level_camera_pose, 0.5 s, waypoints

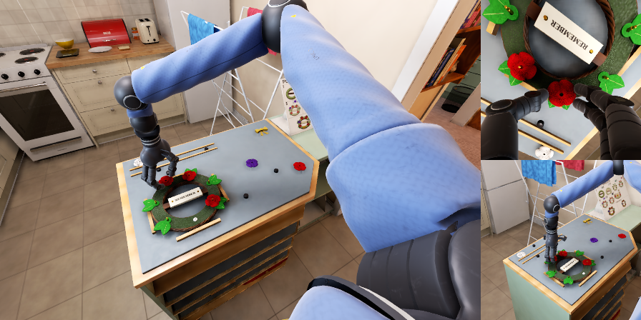R -295 605 553, 0 100 1, -53 0 -85, 45, tips 0 -34 176, 15 33 177, -15 34 178. Base. Camera 682, 0 68 73, 100 0 0
R426651388500600501447500415045t500500500i500500500m500500500 B500500500

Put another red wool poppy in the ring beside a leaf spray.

R426655388500600501447500415030t500510498i500493499m500492498
